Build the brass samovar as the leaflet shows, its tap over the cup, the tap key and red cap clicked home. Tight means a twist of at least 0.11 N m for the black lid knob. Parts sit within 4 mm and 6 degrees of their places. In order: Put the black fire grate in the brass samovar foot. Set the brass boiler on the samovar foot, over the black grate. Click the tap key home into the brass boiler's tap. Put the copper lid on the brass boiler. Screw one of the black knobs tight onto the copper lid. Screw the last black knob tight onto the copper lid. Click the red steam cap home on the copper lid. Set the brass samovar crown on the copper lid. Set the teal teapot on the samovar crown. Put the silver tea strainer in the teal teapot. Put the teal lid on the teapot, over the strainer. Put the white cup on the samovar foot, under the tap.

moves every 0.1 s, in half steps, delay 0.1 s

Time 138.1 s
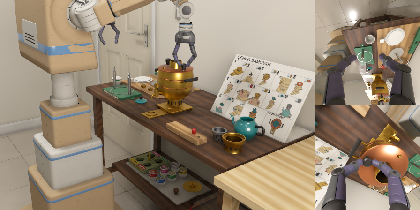C520 R532593642499600500418499557019t500482645i500518646e507509596 L434591767513597478588499547056t500537646i500464647e373512765

R500498497499612501500
R500500497500614500500e500504506
R498500496500612500500
R498498496499612499500e498500506
R498500496500614500500e499500507
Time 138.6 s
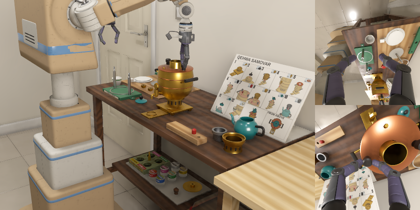C520 R532593642499600500504500600019t500482645i500518646e507509596 L434591767513597478588499547056t500537646i500464647e373512765

R498498496500614500500e498496509
R498500496500614500500
R498500496497612500500e499504507
R498500496499614501500
R498498496500606500500
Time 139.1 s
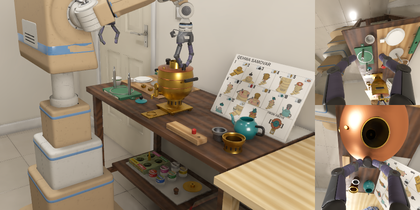C520 R532593642499600500587501549020t500481645i500518646e507509596 L434591767513597478588499547056t500537646i500464647e373512765

R498498496500568500500
hold
hold
R498500496500500500500t500509497i500486495
Rt500505498i500491497
R498498496t500502499i500497499
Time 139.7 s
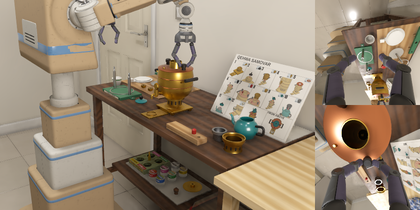C520 R532593642499600500599501510020t500481645i500518646e508511595 L434591767513597478588499547056t500537646i500464647e373512765

R497496497500492500500t500499500i500501500
R497490497500452497500t500497500i500503500e492484509
R497484497500408497500t500497500i500503500e488474508
R496484499501386499500e488476511
R497490500500382500500i500503500e489480509
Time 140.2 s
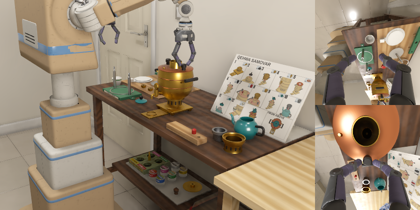C520 R532591642500600500580500560027t500477646i500521647e506507596 L434591767513597478588499547056t500537646i500464647e373512765

R499494499500380500500t500499500e489482512
R499496499500378500500
R497500497500380500500e495496509
R498498496500380500500e500504506
R498498496500378500500
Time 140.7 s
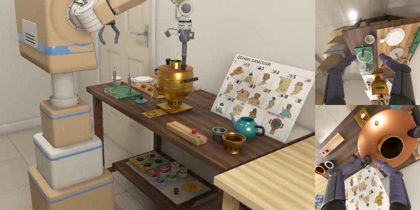C520 R532590642500600500486500599030t500476646i500523647e504504596 L434591767513597478588499547056t500537646i500464647e373512765

R500498497500378500500e500504508
R499498499500378500500e502508507
R497498497500378500500
R497496497499378499500e499502507
R497496497499380499500
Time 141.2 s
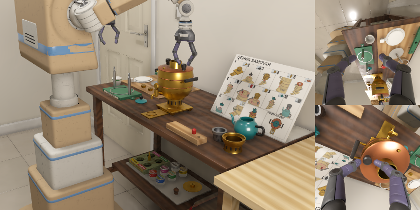C520 R532590642500600500406500534030t500476646i500523647e504503596 L434591767513597478588499547056t500537646i500464647e373512765

R500500497500378500500e500504508
R500498497500380500500e503508505
R498498496500382500500
R497498497500380500500e499502507
R497498497500380500500e502506507
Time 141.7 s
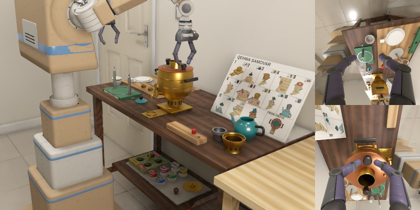C520 R532590642500600500427500432030t500476646i500523647e504503596 L434591767513597478588499547056t500537646i500464647e373512765

R497498497500380500500
R500496497500378500500e499502507
R499496499500380500500e500506506
R498498496500382500500
R498498496500380500500e500502506
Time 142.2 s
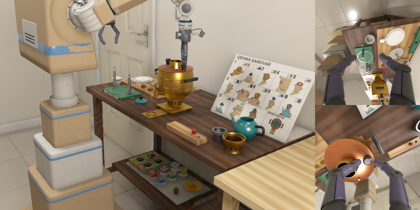C520 R532590642500600500524500403030t500476646i500523647e504503596 L434591767513597478588499547056t500537646i500464647e373512765

R497498497500378500500
R499500499500380500500e499504507
R499502499500378500500
R498508496500386500500
R497508497500428500500
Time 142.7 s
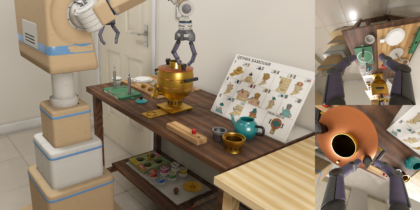C520 R532591642500600500594500465030t500476646i500523647e504503597 L434591767513597478588499547056t500537646i500464647e373512765

R497506497500470500500
hold
R500500497
hold
hold
hold
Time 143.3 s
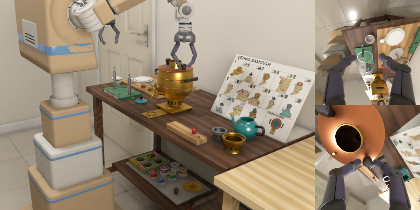C520 R532593642500600500599500487030t500476646i500523647e504502597 L434591767513597478588499547056t500537646i500464647e373512765

Rt500504500i500495500
hold
Rt500504500i500495500
Rt500504500i500495500
Rt500499500i500499500
Rt500503499i500493498
Rt500508497i500487495
Rt500512496i500482493
R497498497501524499500i500484493
R497498497501566499500t500512496i500483493
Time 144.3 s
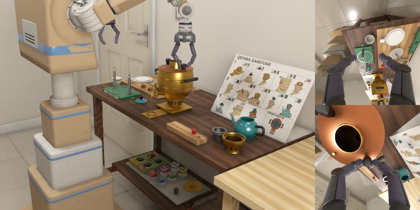C520 R532593642500600500599500485019t500481645i500517646e504503597 L434591767513597478588499547056t500537646i500464647e373512765

R499498499500600500500
R499498499500610500500
R499498499500612500500
R499498499500612500500
R499498499501614499500
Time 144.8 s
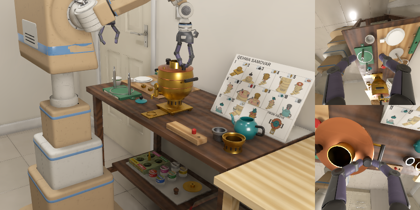C520 R532593643500600500559499420019t500482645i500517646e506506596 L434591767513597478588499547056t500537646i500464647e373512765

R499498499501612499500e503510505
R499498499501612501500e499502507
R499498499500610500500
R499498499500614500500e500506508
R500498497500614500500e499502507
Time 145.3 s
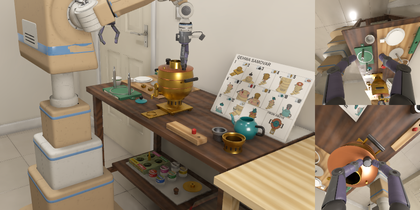C520 R532593643500600500454500411019t500482645i500517646e507509596 L434591767513597478588499547056t500537646i500464647e373512765

R500498497501612499500e498498509
R500498497501612499500
R500498497500614500500e499502507
R500498497500614500500
R500498497500614500500e498498509
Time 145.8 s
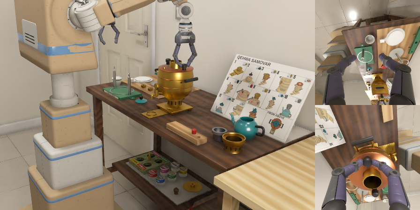C520 R532593643500600500402500481019t500482645i500517646e507509596 L434591767513597478588499547056t500537646i500464647e373512765

R500498497501612501500
R500498497500612500500e498502509
R498498496500612500500e498500506
R497498497501612499500e498498506
R500498497501612499500e499500504
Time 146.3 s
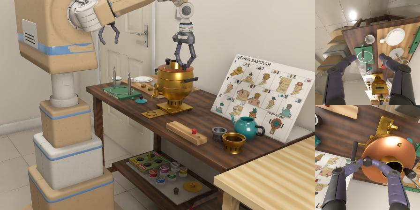C520 R532593643500600500432500574019t500482646i500517646e507509597 L434591767513597478588499547056t500537646i500464647e373512765

R500498497500612500500
R497498497501612501500e500504508
R497498497501612501500e499500504
R497498497500612500500e498498506
R497498497500612500500
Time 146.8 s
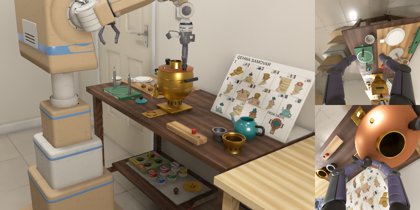C520 R533593643500600500526500597019t500482646i500517646e507509596 L434591767513597478588499547056t500537646i500464647e373512765

R497498497501614499500e500504506
R500498497501614499500
R500498497500612500500
R500498497501590501500e503512505
R497498497500544500500
